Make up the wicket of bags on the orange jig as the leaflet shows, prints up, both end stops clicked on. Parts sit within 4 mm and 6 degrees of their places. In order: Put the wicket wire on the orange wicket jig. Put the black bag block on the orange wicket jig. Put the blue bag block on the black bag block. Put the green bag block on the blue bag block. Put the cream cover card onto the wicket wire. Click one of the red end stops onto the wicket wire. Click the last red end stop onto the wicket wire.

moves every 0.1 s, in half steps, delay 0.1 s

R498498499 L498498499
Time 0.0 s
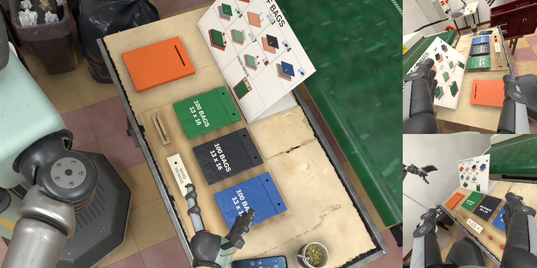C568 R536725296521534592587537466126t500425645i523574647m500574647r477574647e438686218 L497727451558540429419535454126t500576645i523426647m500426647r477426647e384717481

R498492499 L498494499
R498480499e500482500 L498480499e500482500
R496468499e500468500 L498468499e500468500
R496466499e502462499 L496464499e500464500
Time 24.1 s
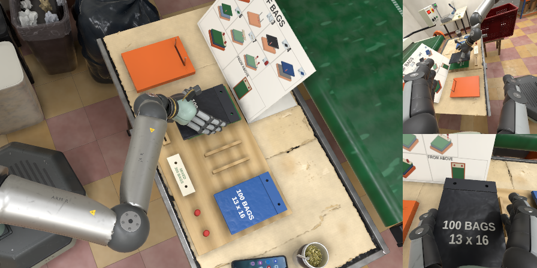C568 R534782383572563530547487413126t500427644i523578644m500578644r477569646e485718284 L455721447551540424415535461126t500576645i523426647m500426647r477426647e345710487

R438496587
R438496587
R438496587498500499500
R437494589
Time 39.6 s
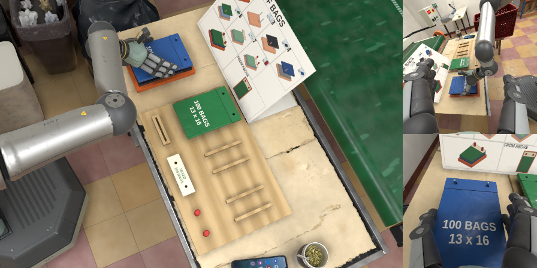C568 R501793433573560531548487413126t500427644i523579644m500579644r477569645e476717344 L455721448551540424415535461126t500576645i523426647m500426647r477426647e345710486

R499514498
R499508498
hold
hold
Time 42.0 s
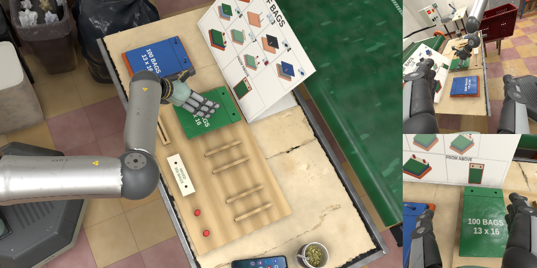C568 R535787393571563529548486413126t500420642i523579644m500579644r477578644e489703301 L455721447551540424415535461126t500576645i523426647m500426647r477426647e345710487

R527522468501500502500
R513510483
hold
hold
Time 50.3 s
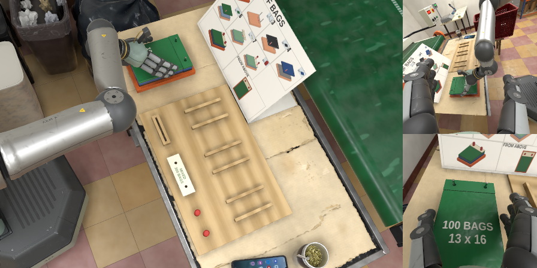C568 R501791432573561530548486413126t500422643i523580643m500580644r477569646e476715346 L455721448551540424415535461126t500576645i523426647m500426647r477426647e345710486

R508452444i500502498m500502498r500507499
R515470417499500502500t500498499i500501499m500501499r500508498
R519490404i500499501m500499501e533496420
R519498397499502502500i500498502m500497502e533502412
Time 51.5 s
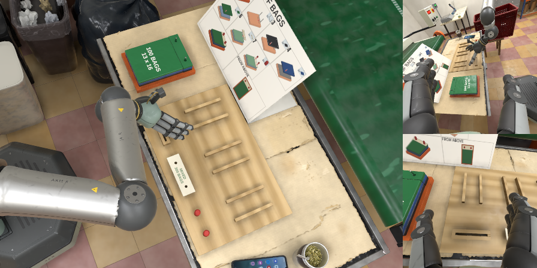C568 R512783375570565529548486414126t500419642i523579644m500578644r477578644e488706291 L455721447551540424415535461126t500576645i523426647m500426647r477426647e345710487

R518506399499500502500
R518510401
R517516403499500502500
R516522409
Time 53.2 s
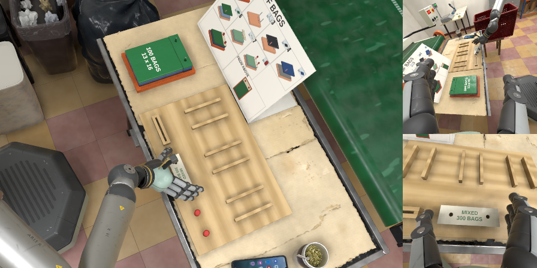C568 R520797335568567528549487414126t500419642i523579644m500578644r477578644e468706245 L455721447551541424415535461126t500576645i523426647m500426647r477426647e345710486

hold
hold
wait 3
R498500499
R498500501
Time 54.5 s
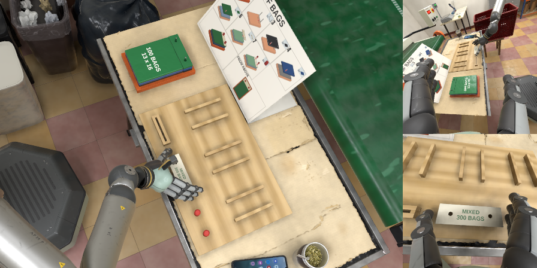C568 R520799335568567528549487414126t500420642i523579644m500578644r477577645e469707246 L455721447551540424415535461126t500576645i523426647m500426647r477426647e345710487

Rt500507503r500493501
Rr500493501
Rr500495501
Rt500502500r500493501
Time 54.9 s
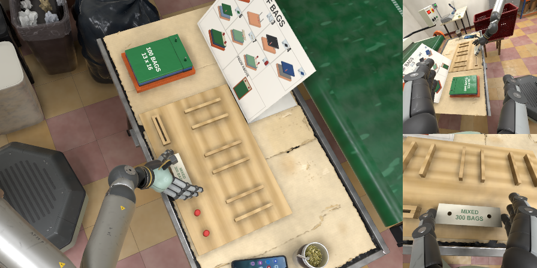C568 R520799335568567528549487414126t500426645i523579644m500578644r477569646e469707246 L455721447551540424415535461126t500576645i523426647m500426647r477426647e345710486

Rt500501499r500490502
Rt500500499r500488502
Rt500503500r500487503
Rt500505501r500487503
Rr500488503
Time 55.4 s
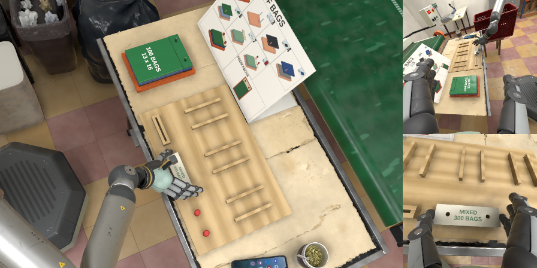C568 R520799335568567528549487414126t500423643i523579644m500578644r477565646e469707246 L455721447551540424415535461126t500576645i523426647m500426647r477426647e345710487

R498494499
R498480499
R498462501
R498440516
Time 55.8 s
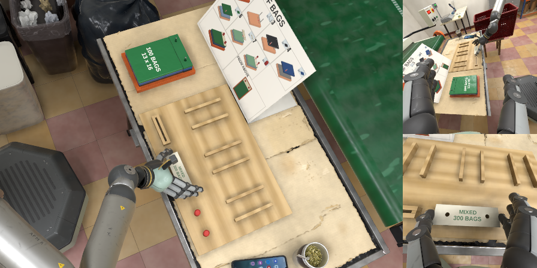C568 R520797335568567528549487414126t500423642i523579644m500578644r477564647e468706245 L455721447551540424415535461126t500576645i523426647m500426647r477426647e345710487

R497430536e519476522
R497446565
R500472589500502500500
R498490601
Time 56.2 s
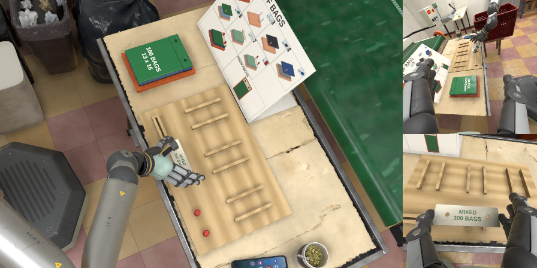C568 R519785346568567529549487414126t500423642i523579644m500578644r477564647e476702255 L455720447551541424415535461126t500576645i523426647m500426647r477426647e345710486

R499494605
R498496603
R496496602e539504626
R496496600e528502623
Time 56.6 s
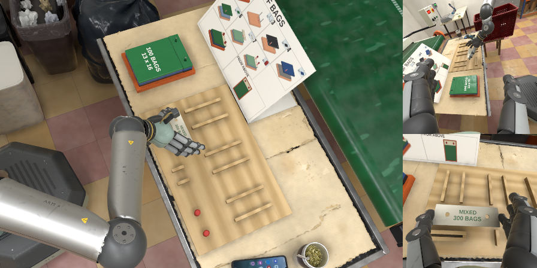C568 R520784366568567528548487413126t500423642i523579644m500578644r477564647e485702274 L455721447551541424415535461126t500576645i523426647m500426647r477426647e345710487

R498494601
R498494603
R496496602
R496496600
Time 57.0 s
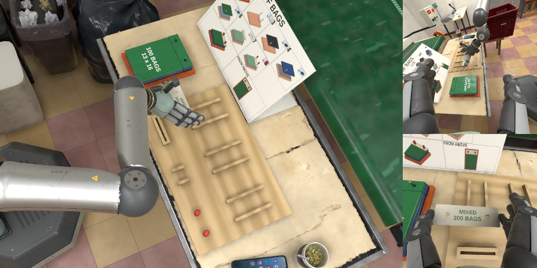C568 R519783389569567528548487413126t500423642i523579644m500578644r477564647e489703300 L455721447551540424415535461126t500576645i523426647m500426647r477426647e345710487

R497496598
R499496599
R499496599
R497496598
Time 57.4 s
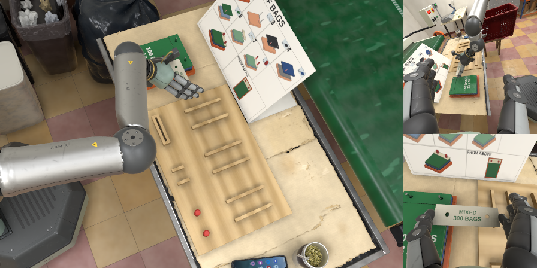C568 R519783411569567528548487413126t500423642i523579644m500578644r477564647e487705322 L455721447551540424415535461126t500576645i523426647m500426647r477426647e345710487

R498496597
R498498586
R498500570
R499506545
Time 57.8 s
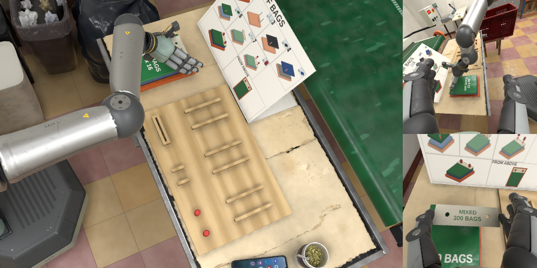C568 R519783433569567528548486413126t500423642i523579644m500578644r477564647e479707341 L455721448551540424415535461126t500576645i523426647m500426647r477426647e345710487

R501512521
R500510506
hold
hold
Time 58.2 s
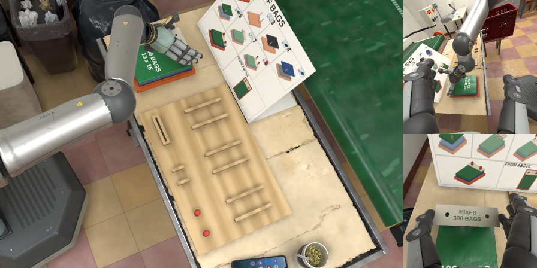C568 R519785440569567528548487413126t500423642i523579644m500578644r477564647e475709348 L455721448551540424415535461126t500576645i523426647m500426647r477426647e345710487

hold
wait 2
R500498494
hold
hold
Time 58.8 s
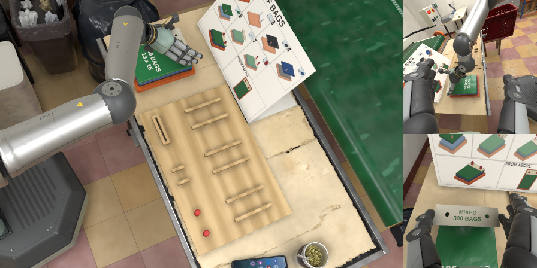C568 R519786440569567528548487413126t500423642i523579644m500578644r477564647e476709348 L455721448551540424415535461126t500576645i523426647m500426647r477426647e345710487

hold
R499500498498500499500
R499504498497500497500
R499506498
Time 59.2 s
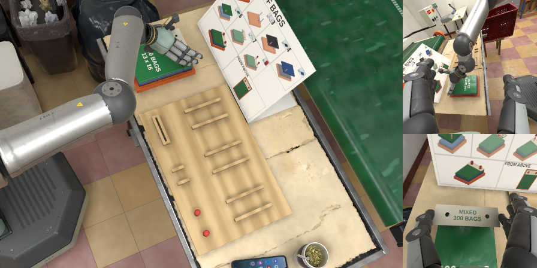C568 R519786440569567527548485414126t500423642i523579644m500578644r477564647e475709348 L455721448551540424415535461126t500576645i523426647m500426647r477426647e345710487

R499504498499502498500
R499504498
R499506498
R499508498
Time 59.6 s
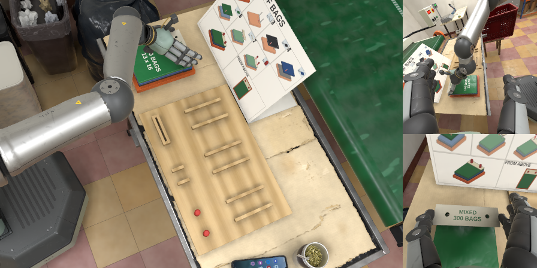C568 R519788440570566526547484413126t500423642i523579644m500578644r477564647e474710349 L455721448551540424415535461126t500576645i523426647m500426647r477426647e345710487

R499508498
R499510496
R499514496
R499514496
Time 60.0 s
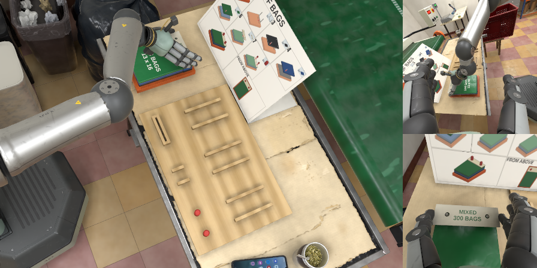C568 R519790440570566526547484413126t500423642i523579644m500578644r477564647e474711350 L455721448551540424415535461126t500576645i523426647m500426647r477426647e345710487

R499510496
R499504496
hold
hold
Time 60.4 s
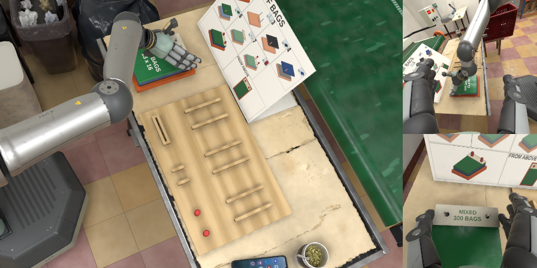C568 R519792440570566526547484413126t500423642i523579644m500578644r477564647e474712350 L455721448551540424415535461126t500576645i523426647m500426647r477426647e345710487

Rt500489495r500506499
hold
Rt500489495r500506499
R501498498r500506499
Rt500498500r500506499
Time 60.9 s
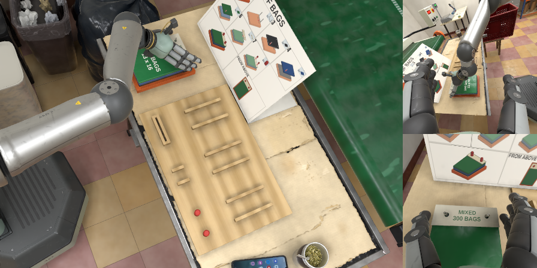C568 R519792439570566526547484413126t500414638i523579644m500578644r477569646e474712350 L455721448551540424415535461126t500576645i523426647m500426647r477426647e345710487

R499498498t500501501r500506499
Rt500503502r500506498
Rr500506498
hold
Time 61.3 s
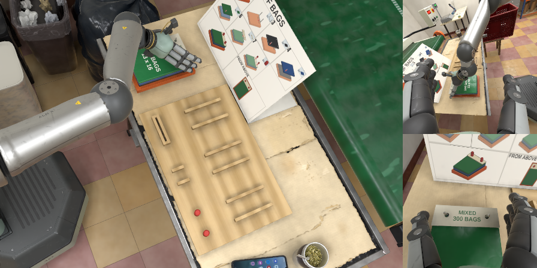C568 R519792440570566526547484413126t500413638i523579644m500578644r477577645e474712350 L455721448551540424415535461126t500576645i523426647m500426647r477426647e345710487

Rt500501501r500503499
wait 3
Rt500502501i500504498r500504498
Rt500505503i500511494m500498501r500511494
Rt500508505i500518490m500496502r500516490
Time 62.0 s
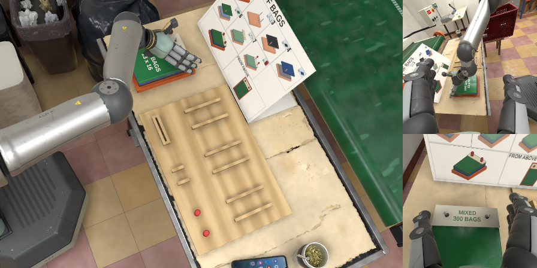C568 R519792440570566526547484413126t500415640i523580643m500578644r477583642e474712350 L455721448551540424415535461126t500576645i523426647m500426647r477426647e345710487

Rt500509505i500515491r500516489
Ri500512492m500497502r500512491
Ri500508493
Rt500503501
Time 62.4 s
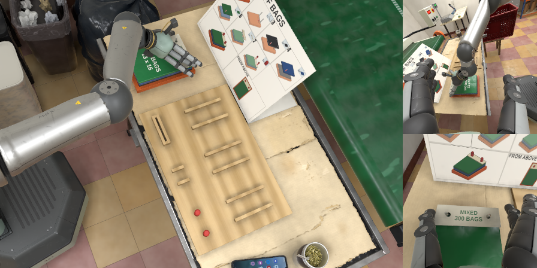C568 R519792440570566526547484413126t500423644i523601631m500575646r477602630e474712350 L455721448551540424415535461126t500576645i523426647m500426647r477426647e345710487

Rt500503501
R499494496t500502501m500498500
R499478498m500495500
R500458494t500501500m500492500
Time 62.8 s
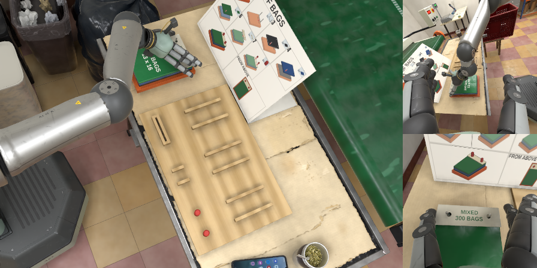C568 R519791440570566526547484413126t500424645i523598633m500573647r477603629e474712350 L455721448551540424415535461126t500576645i523426647m500426647r477426647e345710487

R500450469500502500500m500490500
R504454439502506501500m500489500
R508470413502508501500m500489500
R510490397501508502500m500489499
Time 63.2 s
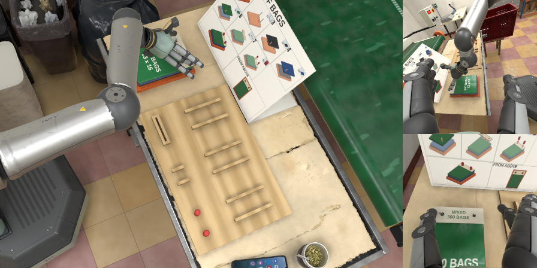C568 R520782431571566525545485412118t500425645i523598633m500560647r477603629e478707344 L455721448551540424415535461126t500576645i523426647m500426647r477426647e345710487

R511498393501508502500m500489499
R511498393502508501500m500489500
R512498391502510501500m500489500
R511500393501510502500m500489500
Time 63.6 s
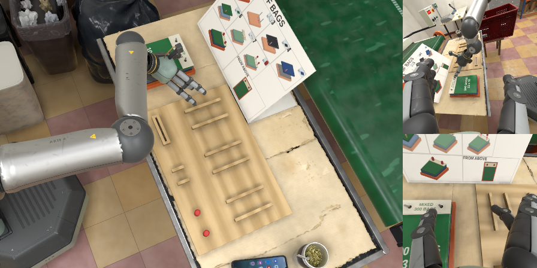C568 R523781405572566521539487409103t500425645i523598633m500545646r477603629e487706321 L455721447551540424415535461126t500576645i523426647m500426647r477426647e345710487

R511500393501508502500m500488500
R511498393502508501500m500488500
R511498393502508501500m500488500
R511498395499508502500t500504501m500497499
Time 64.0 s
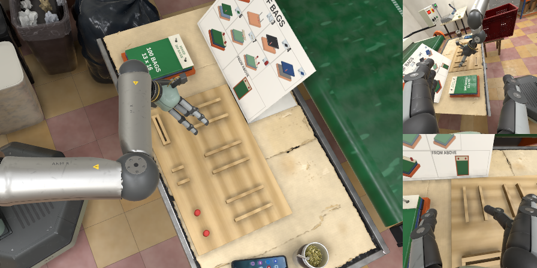C568 R525781385572567518534489407091t500425645i523598633m500533646r477603629e489705305 L455721447551540424415535461126t500576645i523426647m500426647r477426647e345710487

R511498393499508502500t500516504i500502498m500484496r500498502
R511498393502508501500t500503500i500504496m500498500r500500499
R511498393502510501500t500503499m500497501
R511498393502510501500t500502498r500501499
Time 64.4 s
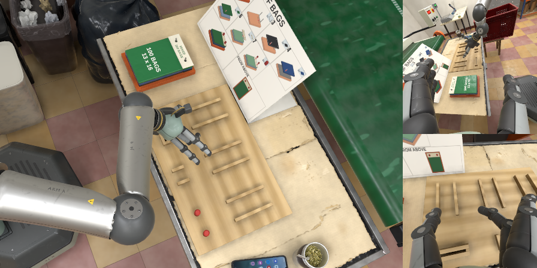C568 R528781361573567514528490405074t500432647i523597634m500524645r477601631e487704284 L455721447551540424415535461126t500576645i523426647m500426647r477426647e345710487

R511500395501508502500t500507499
R511502393501508502500t500510499
R511504395502508501500t500511499
R510508397502508501500t500512499
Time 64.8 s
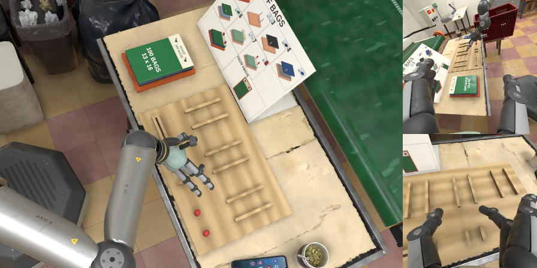C568 R531782338573568510522491403068t500439645i523597634m500525646r477600631e479703261 L455721447551540424415535461126t500576645i523426647m500426647r477426647e345710487

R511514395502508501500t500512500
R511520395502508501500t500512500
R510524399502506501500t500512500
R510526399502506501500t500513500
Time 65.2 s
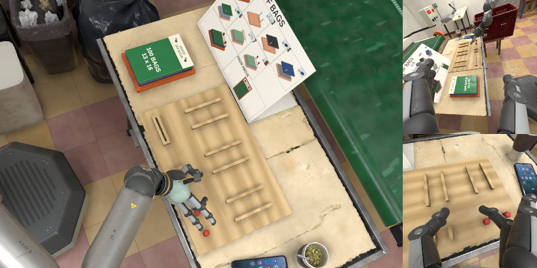C568 R534785316572569507516492402055t500452645i523598634m500525646r477601631e465703242 L455721447551540424415535461126t500576645i523426647m500426647r477426647e345710486

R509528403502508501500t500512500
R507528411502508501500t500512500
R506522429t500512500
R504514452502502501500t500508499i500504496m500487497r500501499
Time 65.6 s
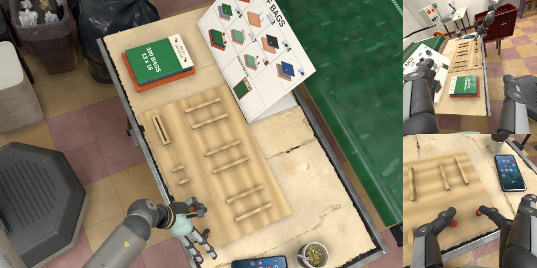C568 R536792295572569503511493401042t500466645i523598634m500525646r477601631e453702231 L455721447551541424415535461126t500576645i523426647m500426647r477426647e345710487

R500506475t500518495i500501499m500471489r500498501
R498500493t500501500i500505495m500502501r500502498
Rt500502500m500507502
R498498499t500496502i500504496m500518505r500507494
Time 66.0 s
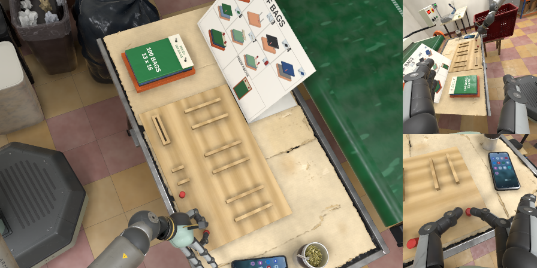C568 R536793291572569504510494401018t500476643i523597634m500512643r477598633e450702229 L455721447551541424415535461126t500576645i523426647m500426647r477426647e345710486

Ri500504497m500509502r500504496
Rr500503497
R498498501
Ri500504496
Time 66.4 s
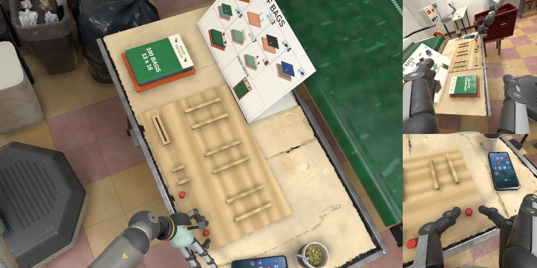C568 R536794290572569504510494401033t500474645i523599633m500525647r477602629e450702229 L455721447551541424415535461126t500576645i523426647m500426647r477426647e345710486

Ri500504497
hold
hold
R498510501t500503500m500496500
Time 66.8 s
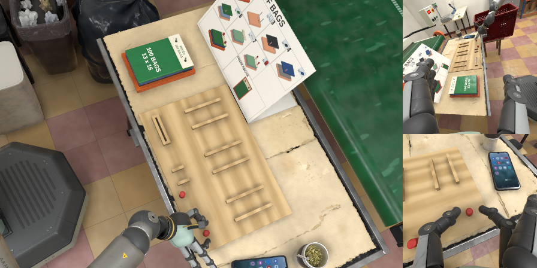C568 R536794291572569504510494401034t500473645i523602630m500525647r477603629e450702229 L455721447551541424415535461126t500576645i523426647m500426647r477426647e345710487

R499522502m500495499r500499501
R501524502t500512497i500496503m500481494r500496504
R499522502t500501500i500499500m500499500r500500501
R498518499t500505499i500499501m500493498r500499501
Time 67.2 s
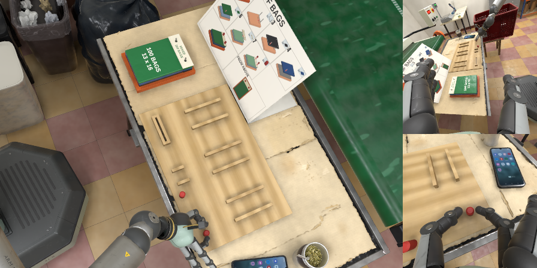C568 R537798291572569504510494401017t500479644i523601631m500514644r477601630e452702230 L455721447551541424415535461126t500576645i523426647m500426647r477426647e345710487

R498512499t500497502i500503498m500508503r500501498
R498504499t500498501r500502498
R498500499
hold
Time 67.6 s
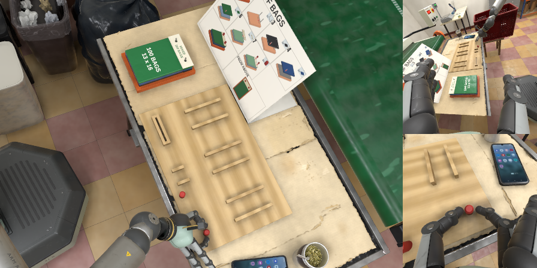C568 R537801291572569504510494401024t500478645i523603629m500519646r477600632e454703232 L455721447551541424415535461126t500576645i523426647m500426647r477426647e345710487

hold
R498498501t500501500m500498500r500502498
R497498503t500504500m500495500
Rm500495500
Rt500504500m500495500
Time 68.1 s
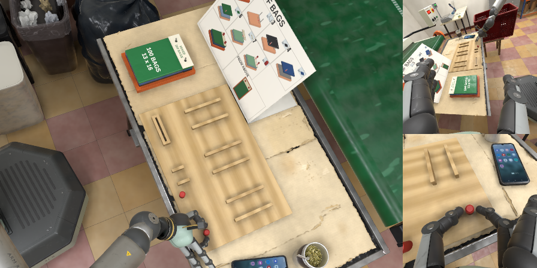C568 R537801291572569504510494401019t500480645i523603629m500517647r477600632e454703232 L455721447551541424415535461126t500576645i523426647m500426647r477426647e345710487

Rt500504500m500495500
Rt500504500m500495500
Rt500501500m500498499
Rt500503499i500499501m500493497r500502498
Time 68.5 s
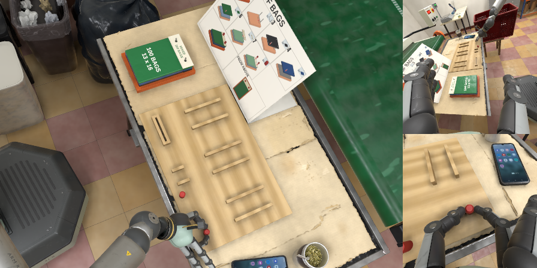C568 R537801291572569504510494401015t500483645i523603629m500515647r477600632e454703232 L455721447551541424415535461126t500576645i523426647m500426647r477426647e345710487

Rt500507497i500496504m500488494r500499501
Rt500509496i500492507m500485494r500496504
Rr500494505
Rt500509497i500493505r500493505
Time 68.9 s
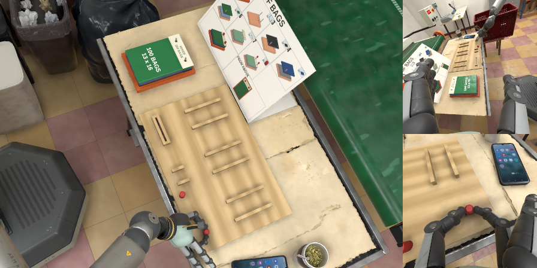C568 R537801291572569504510494401012t500483644i523597634m500513646r477596635e454703232 L455721447551541424415535461126t500576645i523426647m500426647r477426647e345710487

Ri500493505r500494505
hold
Ri500493504r500496502
hold
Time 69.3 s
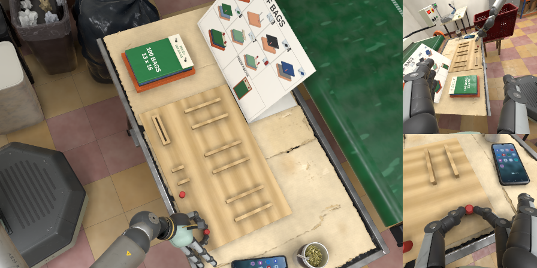C568 R537801291572569504510494401012t500483645i523591639m500513646r477589640e454703232 L455721447551541424415535461126t500576645i523426647m500426647r477426647e345710487

R498496499i500494503r500501499
R498480499i500494503
R498456499i500494503
R498430501
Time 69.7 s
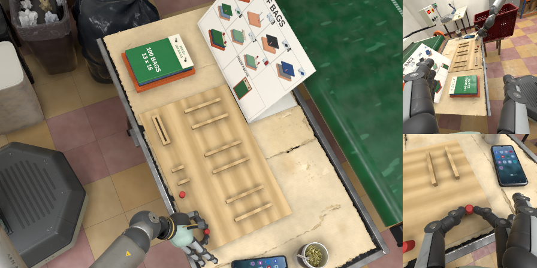C568 R537798291572569504510494401012t500483645i523583643m500513646r477584643e453703231 L455721447551541424415535461126t500576645i523426647m500426647r477426647e345710487

R494414509i500496502
R488420536
R483436566500498500500
R479466590
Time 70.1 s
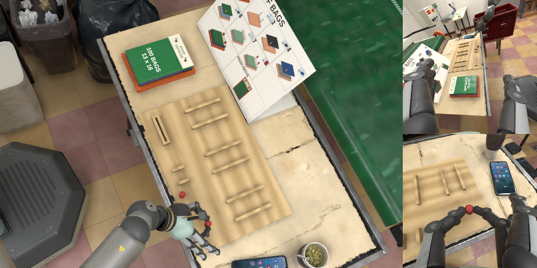C568 R535780299572569504511495401012t500483645i523578645m500513646r477584643e451701230 L455720447551541424415535461126t500576645i523426647m500426647r477426647e345710487

R478488602500498500500
R477498605500498500500e587502577
R475500605500498500500e590496592
R477496605500498500500
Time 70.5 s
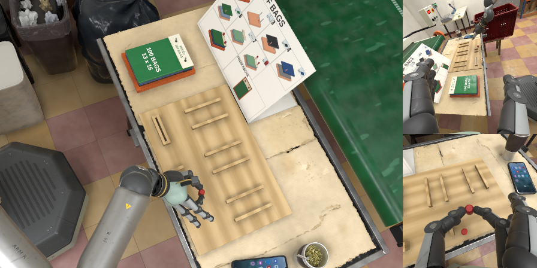C568 R530779319572569506513495401012t500483645i523578645m500513646r477584643e463702240 L455721447551541424415535461126t500576645i523426647m500426647r477426647e345710486

R475502605500498500500
R475498605500498500500
R475498603500498500500
R475500605500498500500e551490635
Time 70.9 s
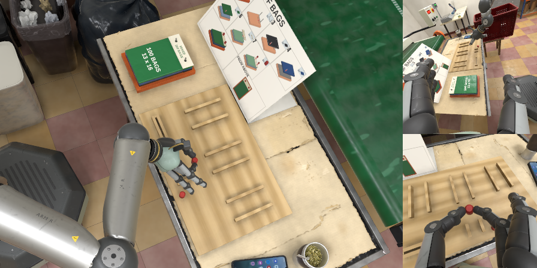C568 R525779345572569508515495401012t500483645i523578645m500513646r477584643e483702270 L455721447551541424415535461126t500576645i523426647m500426647r477426647e345710486

R475500603500498500500e538468640
R475498605502498501500e529452644
R473500603502498501500e513448646
R473498603500498500500e496446642
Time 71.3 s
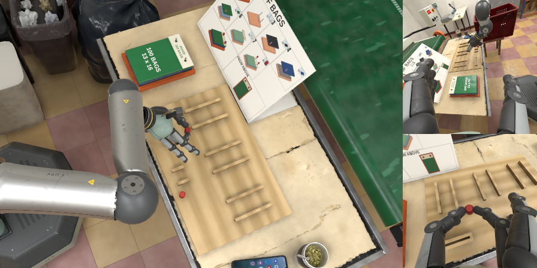C568 R520780365572569509517496401012t500483645i523578645m500513646r477584643e489696292 L455721447551541424415535461126t500576645i523426647m500426647r477426647e345710486

R475496603500496500500e485456628
R476498601e476470624
R476498601500498500500e471486610
R475500603500496500500e469502595
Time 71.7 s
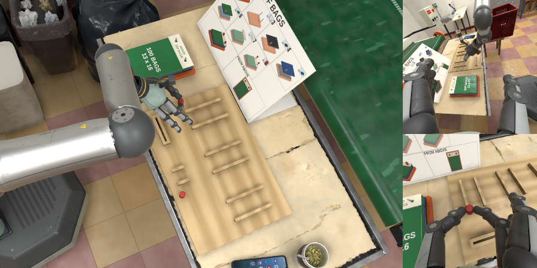C568 R515779388572568510519495402012t500483645i523578645m500513646r477584643e486686322 L455720447551540424415535461126t500576645i523426647m500426647r477426647e345710487

R476500601
R476498599502498501500
R476498601502496501500
R476498601
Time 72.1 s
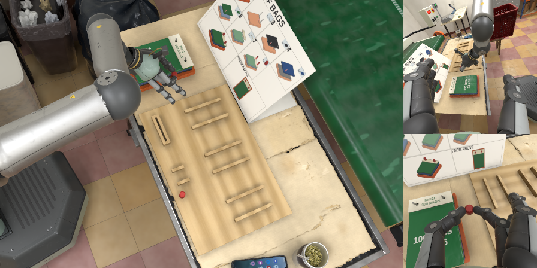C568 R510780411572569512520496402012t500483645i523578645m500513646r477584643e479688342 L455721448551540424415535461126t500576645i523426647m500426647r477426647e345710487

R476500599500496500500
R476500599502496501500
R479500598
R487506588502496499500
